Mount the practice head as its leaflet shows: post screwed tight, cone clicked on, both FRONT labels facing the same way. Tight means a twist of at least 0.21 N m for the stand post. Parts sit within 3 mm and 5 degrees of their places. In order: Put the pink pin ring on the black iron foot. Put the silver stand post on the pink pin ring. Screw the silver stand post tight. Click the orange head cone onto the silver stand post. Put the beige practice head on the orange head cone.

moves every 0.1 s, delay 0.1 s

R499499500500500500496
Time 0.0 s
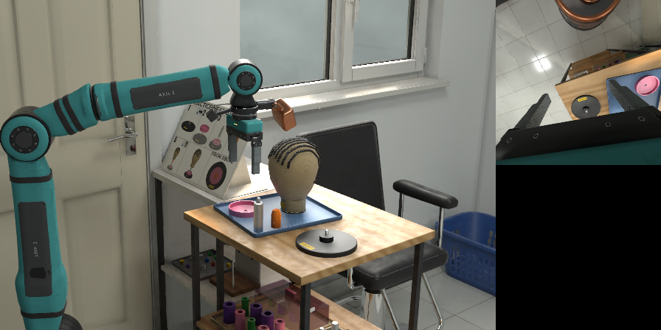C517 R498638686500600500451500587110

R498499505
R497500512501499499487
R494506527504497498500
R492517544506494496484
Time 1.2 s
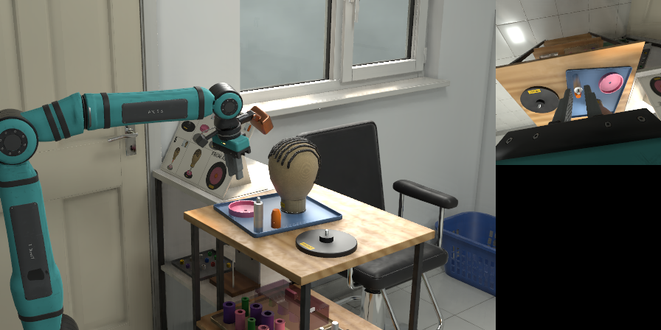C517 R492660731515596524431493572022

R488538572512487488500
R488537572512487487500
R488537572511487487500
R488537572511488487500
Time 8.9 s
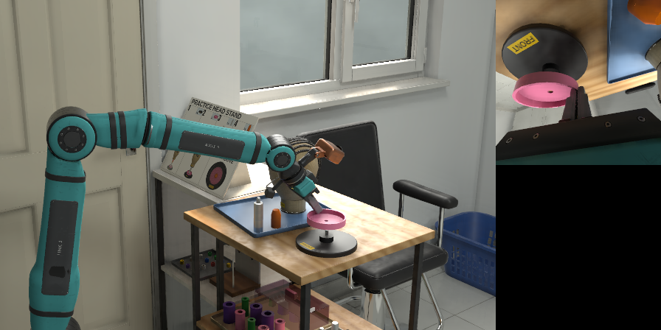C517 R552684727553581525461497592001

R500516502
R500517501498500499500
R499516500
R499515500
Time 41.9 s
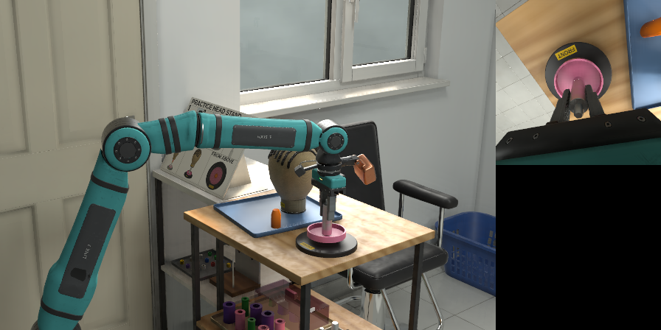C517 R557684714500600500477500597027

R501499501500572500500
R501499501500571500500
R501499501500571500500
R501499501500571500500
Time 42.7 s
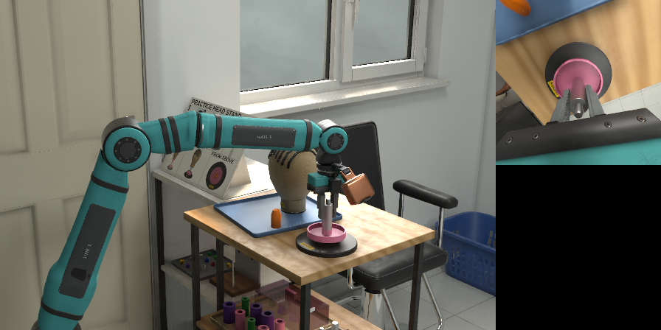C517 R557684715500600500598500522027

R500499500500572500500
R500499500500572500500
R499499500500571500500
R499499500500568500500
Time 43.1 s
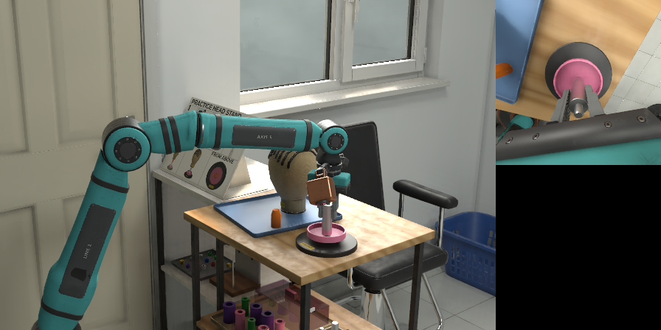C517 R557684715500600500584500446027

R499499500500550500500
hold
hold
hold
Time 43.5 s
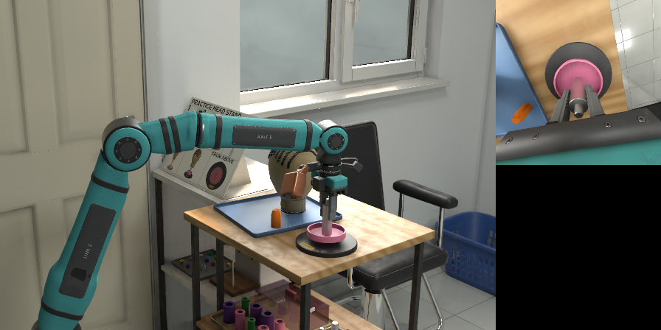C517 R557684715500600500546500411027

hold
hold
R499499500500500500510
R499499500500500500509
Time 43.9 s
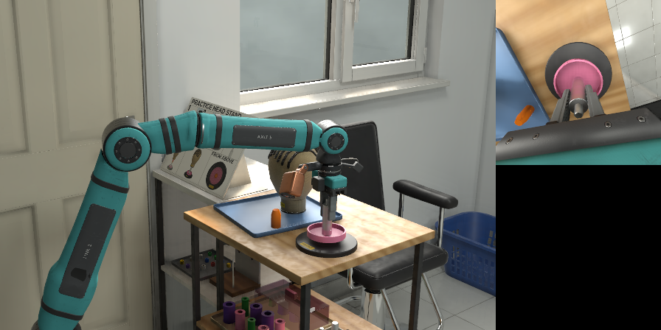C517 R557684715500600500545500411037

hold
R498498500
R498498500500488500510
R498498500500466500500
R499498501500445500500
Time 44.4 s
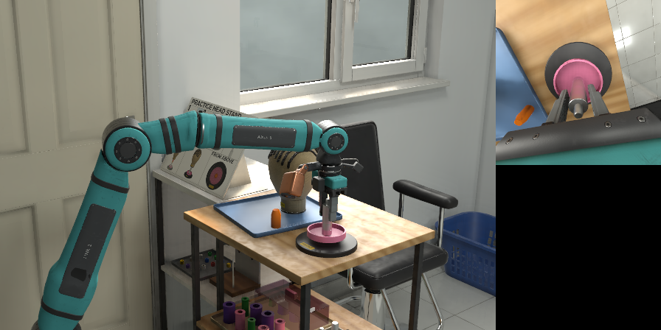C517 R557684714500600500550500413046

R499498501500432500500
R499499501500427500500
R499499500500425500500
R498499500500425499500
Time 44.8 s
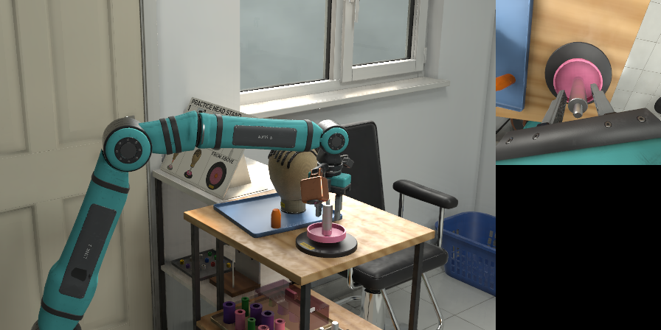C517 R557684715500600500595501468046

R498498500500425499500
R498498500500425499500
R499498500500425499500
R499499501500425499500
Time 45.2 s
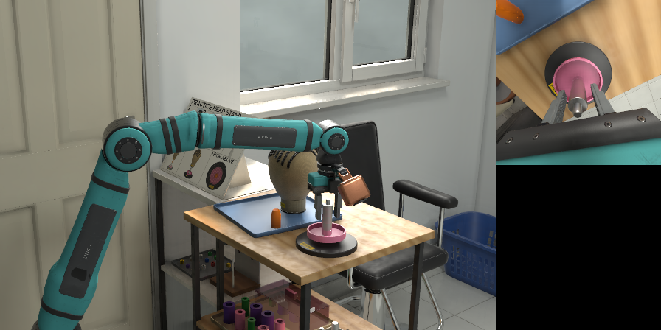C517 R557684714500600500587500549046

R499499501500425499500
R498498501500425500500
R499498500500426500500
R499498500500426500500
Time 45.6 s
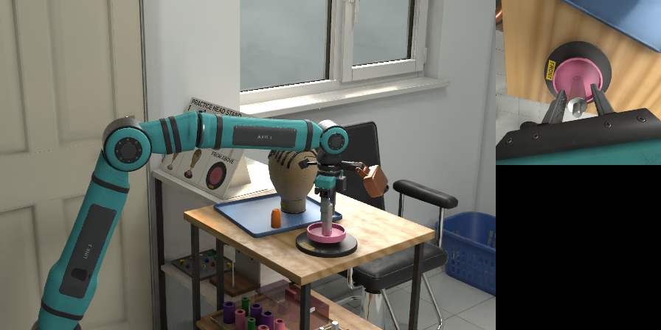C517 R557684715500600500522500598046

R499499500501426500500
R498499500501425500500
R498499500501425500500
R499498500500425500500
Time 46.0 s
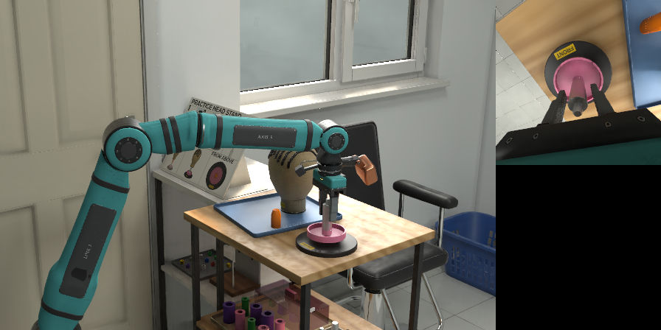C517 R557684715500600500443500582046

R499498500500425500500
R499498500500425500500
R499499500500425500500
R499499500500425500500
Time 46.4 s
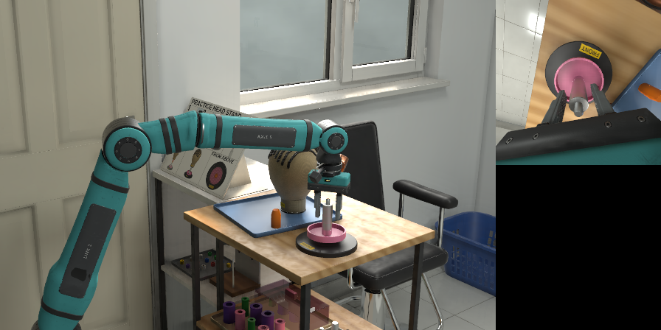C517 R557684714500600500401500513046

R499499501500426501500
R499498501500426501500
R499498501500426501500
R499498500500435500500
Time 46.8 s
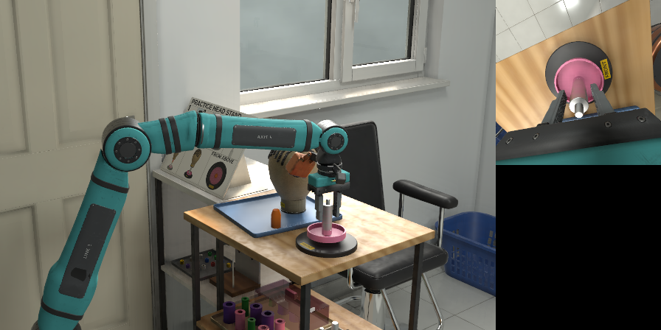C517 R557684715500600500423500436046

R498499500500451500500
R498499500500470500500
hold
hold
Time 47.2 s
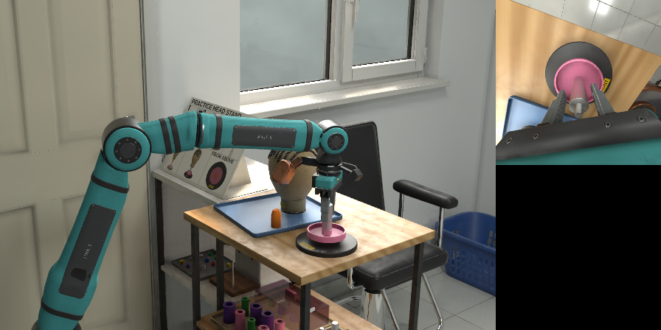C517 R557684714500600500466500406046

hold
R499498500499500500460
R499498500499500500460
R499498501500500500464
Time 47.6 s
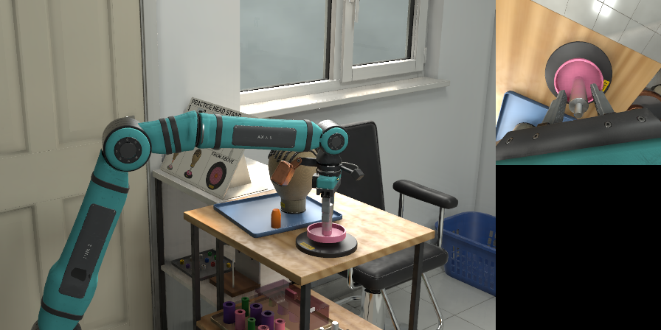C517 R557684714500600500469500405028

hold
R499499501500511500500
R499499501500532500500
R499499501500551500500
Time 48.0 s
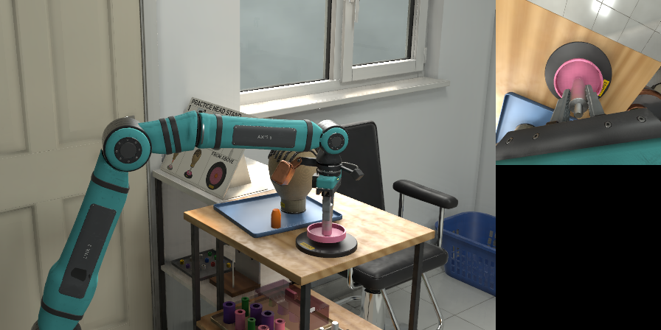C517 R557684714500600500459500409027

R499499501500563500500
R499499501500567500500
R499499501500569500500
R499499501500570500500
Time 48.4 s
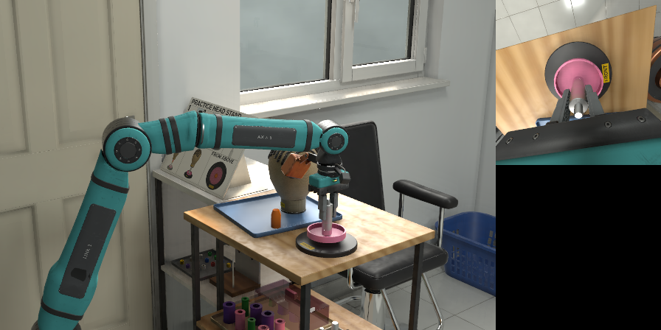C517 R557684714500600500410500457027

R499499501500570500500
R499499501500570500500
R500499501500569500500
R500499501500569500500
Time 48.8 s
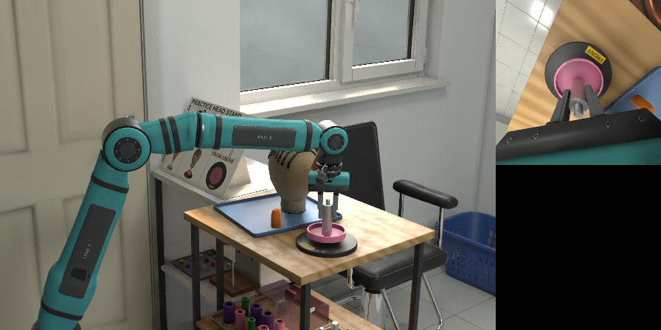C517 R557684714500600500405500532027

R500499501500569500500
R500499501500567500500
R500499501500563500500
R500499501500559500500
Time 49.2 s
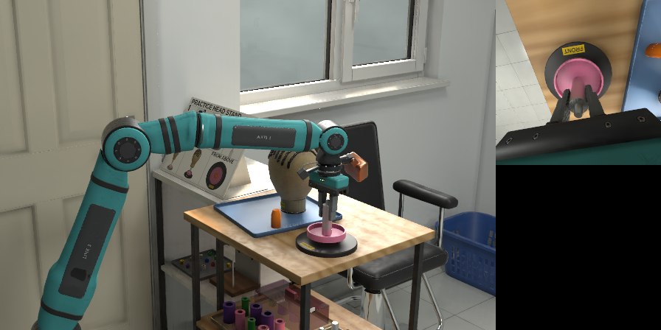C517 R557684714500600500451500587027

R499499501500557500500
R499499500500548500500
R498498500500532500500
hold
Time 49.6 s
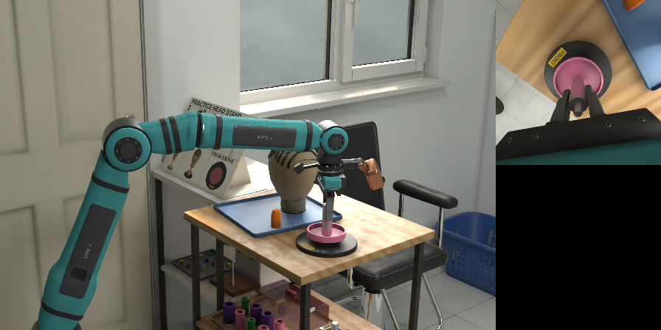C517 R557684714500600500501500600028

hold
hold
hold
R499498501500511500500
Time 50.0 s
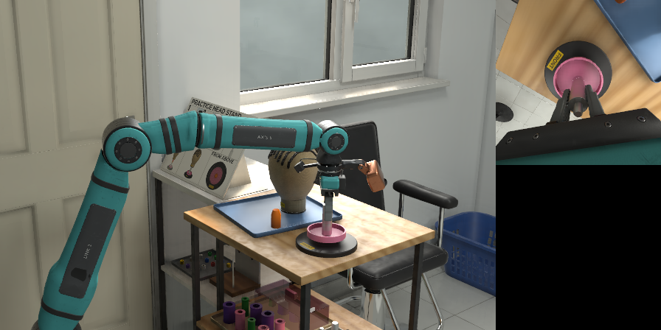C517 R557684714500600500506500600027

R499498501500521500500
R499498501500529500500
R498498501500530500500
R498499501500523500500
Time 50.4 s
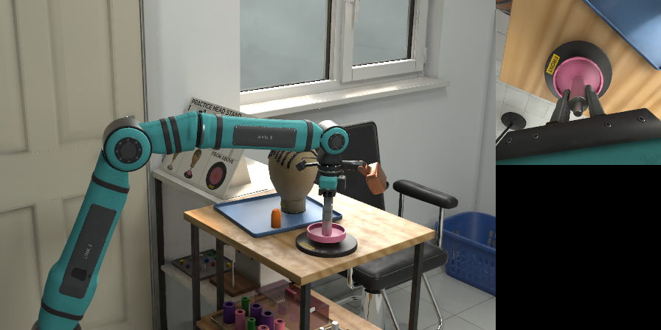C517 R557684714500600500529500596028

hold
hold
hold
hold
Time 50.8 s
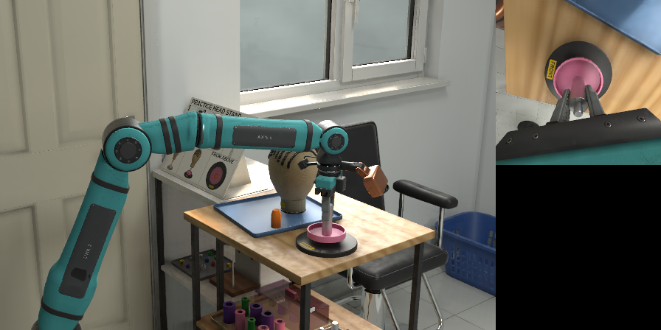C517 R557684714500600500540500592027

hold
R499499501500501500525
hold
hold
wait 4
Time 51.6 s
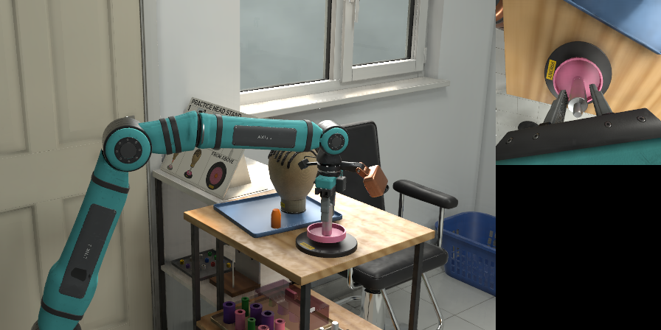C517 R557684715500600500540500592052

hold
R499492500
R499483500
R499470500500500499500
R498458501
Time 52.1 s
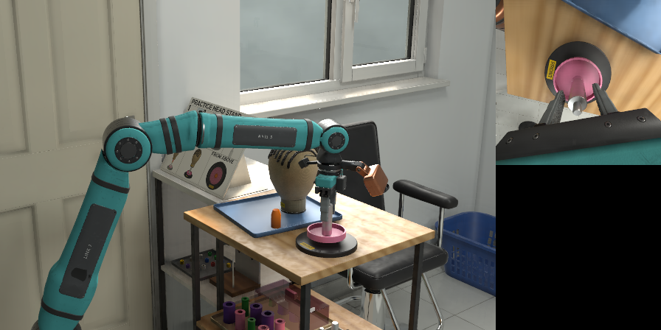C517 R557682715500600500541500591052

R496449502499499497500
R493444505498499494500
R483449513497498489500
R470459523496497486500
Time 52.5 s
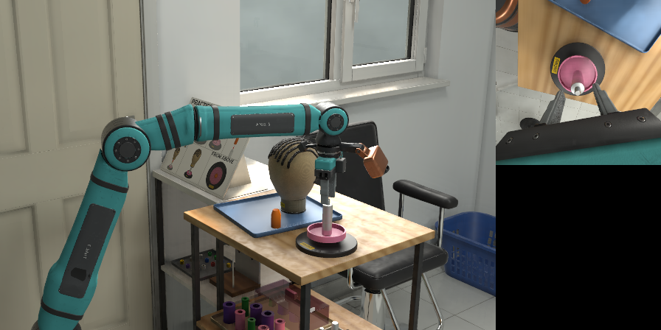C517 R556667715504600499540499592052

R458478532495496482500
R451500539494495480500
R448520541493495479500
R447532541493494478500
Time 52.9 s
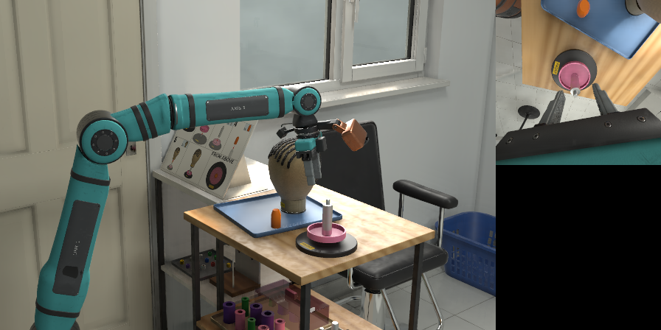C517 R544661725523597494536498593052

R447539541492493478500
R447541540493493479500
R450541538493493481500
R454539535494494485500
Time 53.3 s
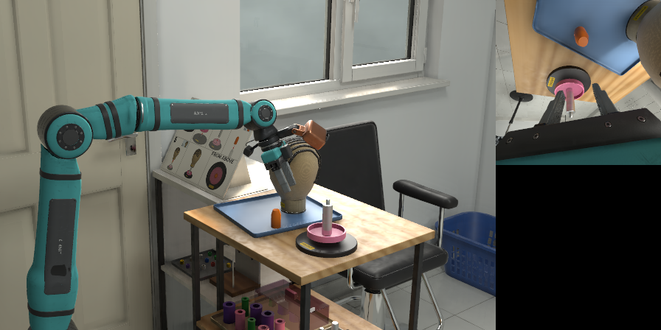C517 R528673738546588488529499596052

R463534528496495489500
R475526519498497493500
R486518511
R495511504
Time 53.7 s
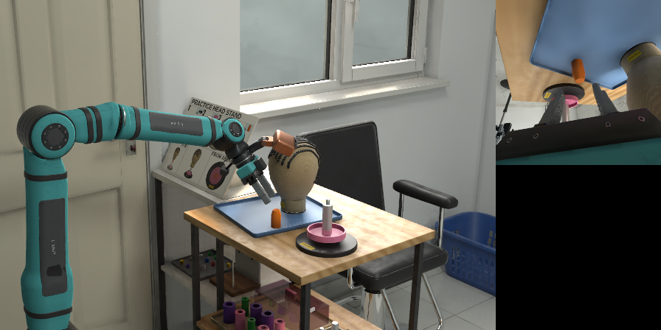C517 R517684747557581486524500597052

R499506501
R501503499
R500501499
hold
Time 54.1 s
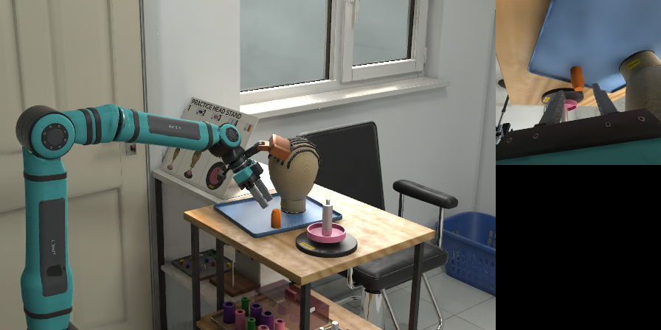C517 R516686748558581486524500597052

hold
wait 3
R500499498
hold
hold
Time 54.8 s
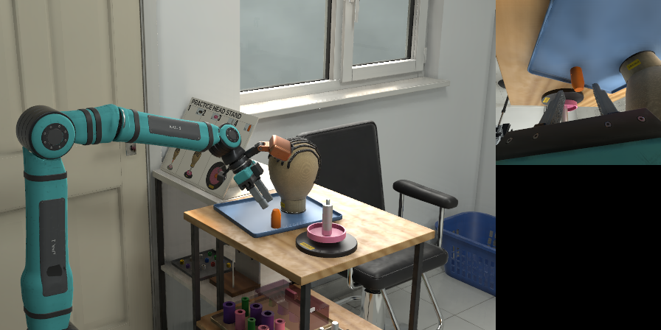C517 R516686748557581486524500597052

hold
hold
R504506498
R508515497
R514525496
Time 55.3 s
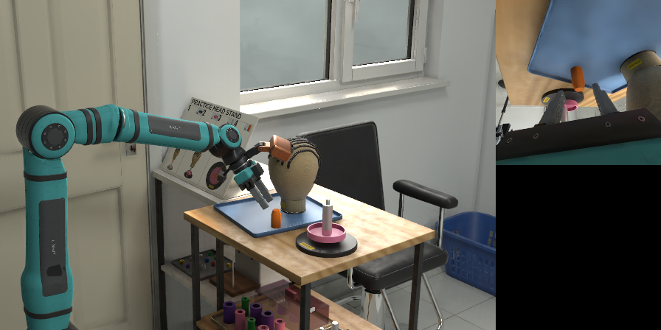C517 R517687747557581486524500597052

R517531495
R517529495
R514524495
R508514497
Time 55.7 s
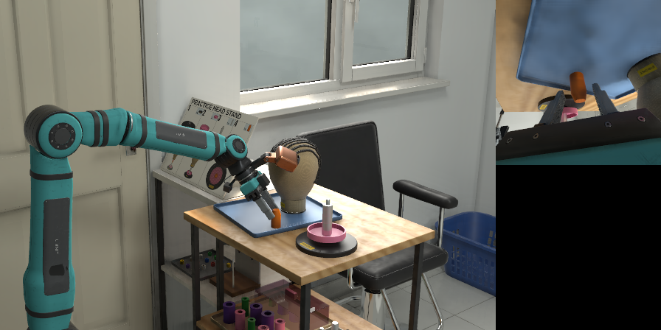C517 R522697746557581486524500597052

R503506498500500500500
hold
R500499500500500500460
R500499500500500500460
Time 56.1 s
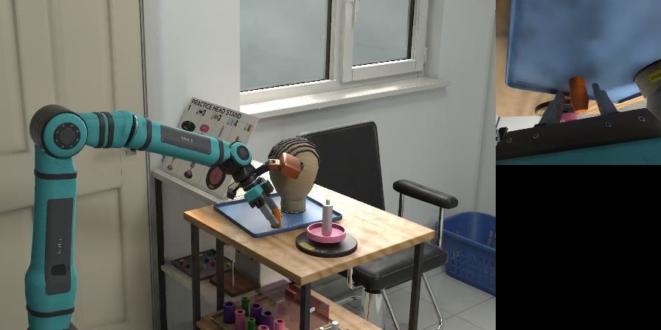C517 R524699746557581486524500597052

R499499500500500500460
hold
hold
hold
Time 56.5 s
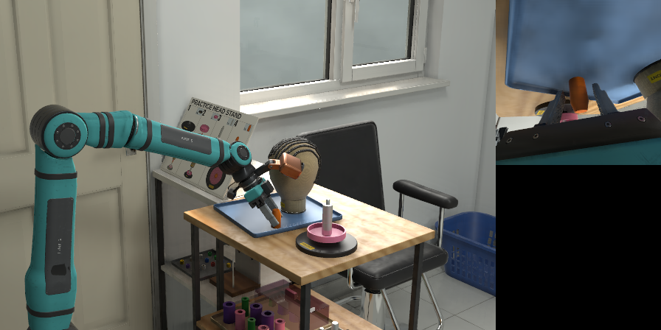C517 R524699746557581486524500597037

R500499499500500500463
hold
hold
hold
R500489498
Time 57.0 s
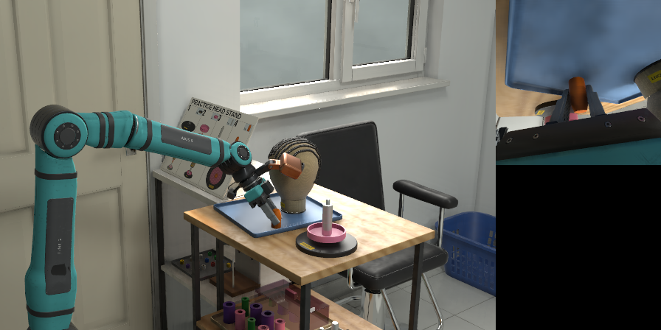C517 R524699746557581486524500597029

R502478494500499500500
R508465483500496500500
R515456471500493501500
R522448463500490501500
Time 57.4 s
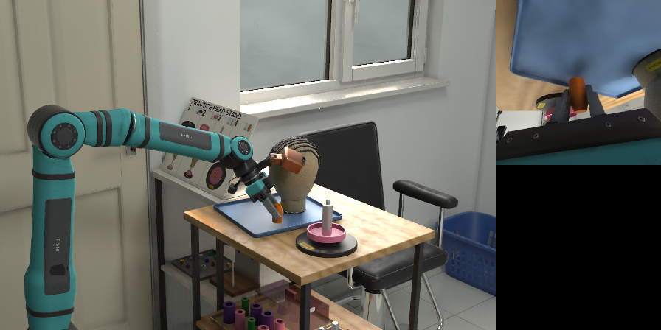C517 R526691742557581488520500598029

R526442461500488501500
R529436467500487500500
R533434473500487499500
R541440475500489499500
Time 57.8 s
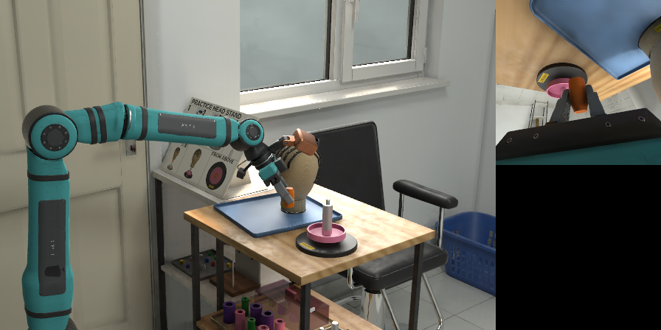C517 R535672731557582496507500600029

R550451474500491498500
R554469467500493498500
R552483463500494498500
R540495466
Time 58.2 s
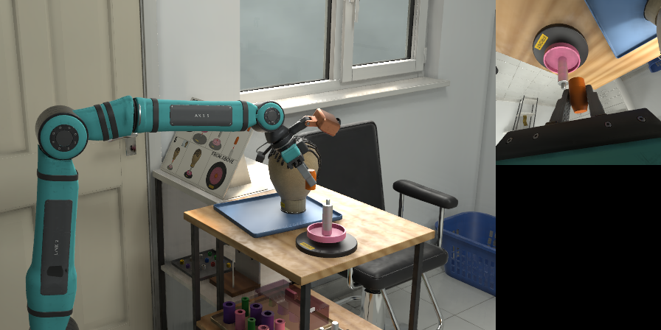C517 R551660721558581501498500600029

R528501473500497499500
R515504484
R506504493
hold
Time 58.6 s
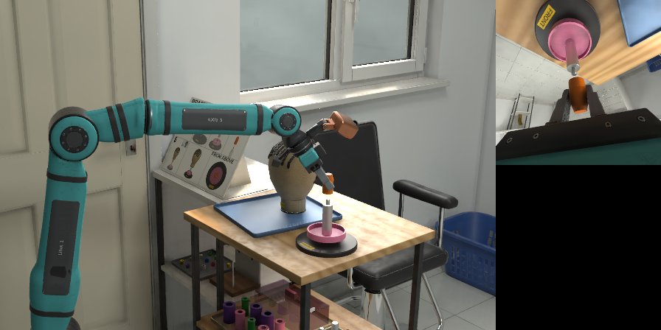C517 R559661715559581503495500600029

R499502500
hold
hold
hold
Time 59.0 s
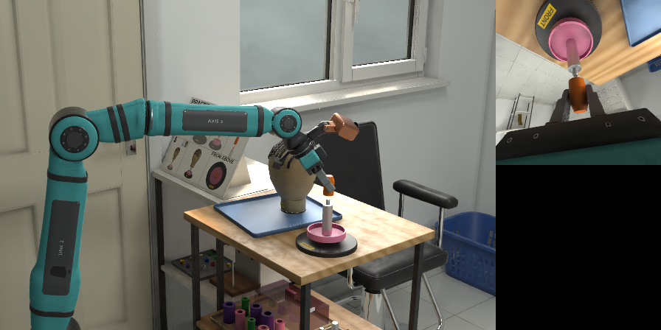C517 R559662714559581503495500600029

hold
hold
hold
R498498501
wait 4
R499503500501500499500
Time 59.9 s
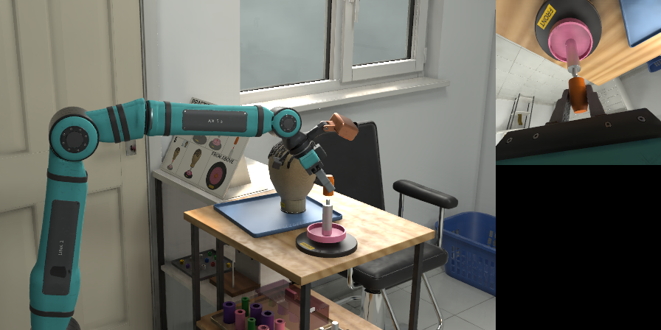C517 R559662715559581503495500600029

R499508499
R499512499
R499512499500500499500
R499511500
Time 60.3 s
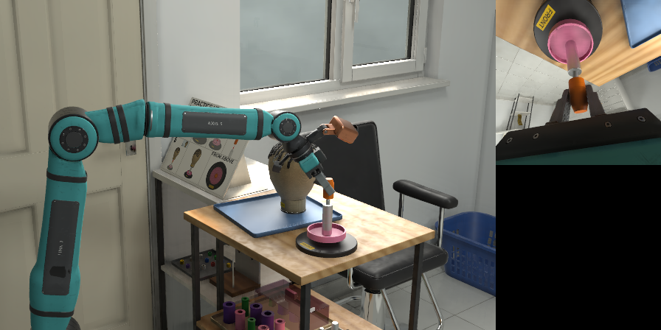C517 R559665714559580503495500600029

R499509500
hold
hold
hold
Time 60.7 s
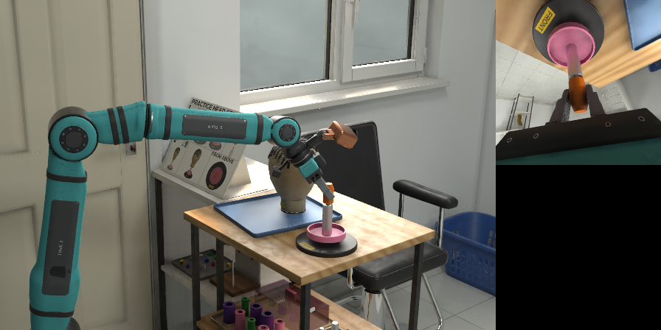C517 R559668714560580503495500600029

hold
R499502500
R499506500
R499509500
R499509500
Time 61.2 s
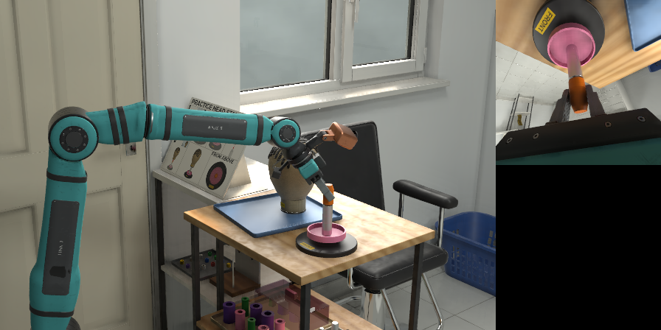C517 R559669714560580503495500600029

R499509500
R499510500
hold
hold
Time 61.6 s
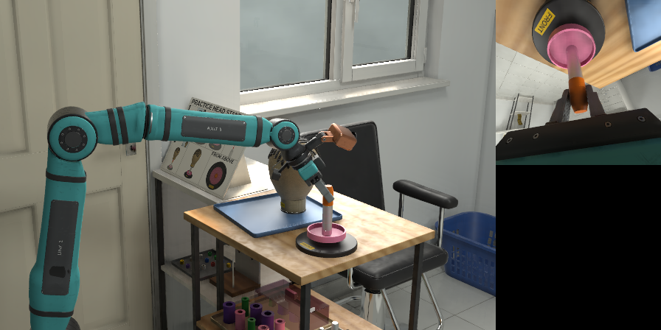C517 R559669715560580503495500600029

R500505500
R500500500
R500497500
R499496500
R499495500
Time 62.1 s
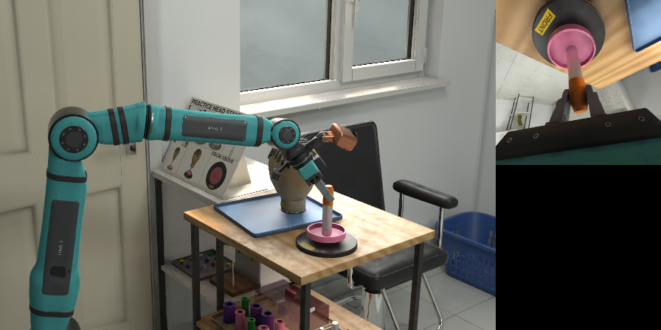C517 R559669715560580503495500600029

hold
hold
R499495500501500500525
hold
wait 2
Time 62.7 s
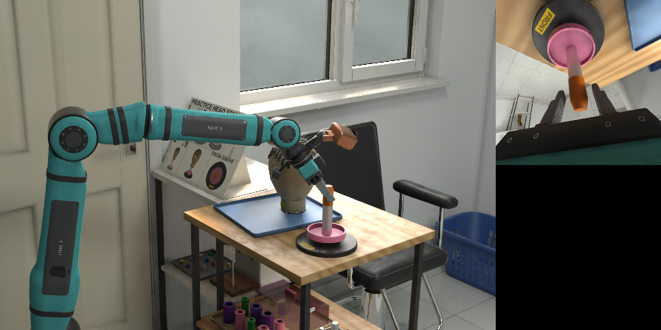C517 R559668714560580504495499600054

R499498500
R496492500
R492484500
R489477500
R486473500500500499500
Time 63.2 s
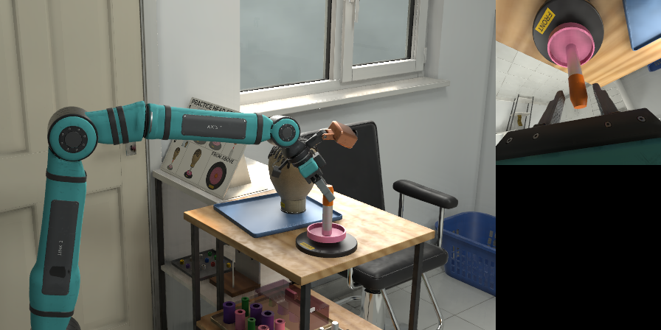C517 R558666714560580504495499600054

R482472503
R476473506500498497500
R462478514501495495500
R449485523503491491516
